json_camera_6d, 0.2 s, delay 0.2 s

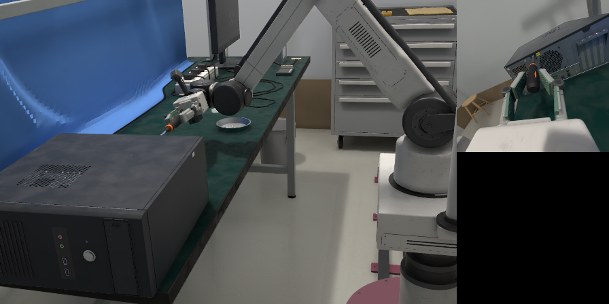R -133 -81 1365, -23 37 -90, -91 25 33, 27. Camera 563, -6 -93 -37
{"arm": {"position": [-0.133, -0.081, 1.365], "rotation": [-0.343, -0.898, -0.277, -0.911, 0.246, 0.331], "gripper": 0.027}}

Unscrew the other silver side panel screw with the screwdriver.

{"arm": {"position": [-0.137, -0.082, 1.365], "rotation": [-0.343, -0.898, -0.276, -0.912, 0.248, 0.327], "gripper": 0.000}}
